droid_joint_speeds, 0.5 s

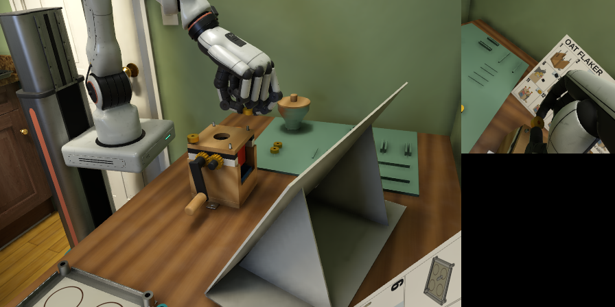R joints 34 5 98 8 52 -51, 591 -269 180, 0 1 -100, 99 -15 0, 8, tips 24 45 154, 25 84 156, 9 64 89, -15 61 79, -31 59 72. Torso joints 409. Base. Camera 763 -973 463, -26 85 -46, 96 27 -6

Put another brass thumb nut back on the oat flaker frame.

[0.30, 0.23, -0.25, 0.13, 0.16, -0.40, 1.00, 0.000, 0.000, 0.000, 0.000, 0.000, 0.000, 0.000, 0.000, 0.000, 0.000, 0.000, 0.000, 0.000, 0.000, 0.000, 0.000, 0.000, 0.000, 0.000]
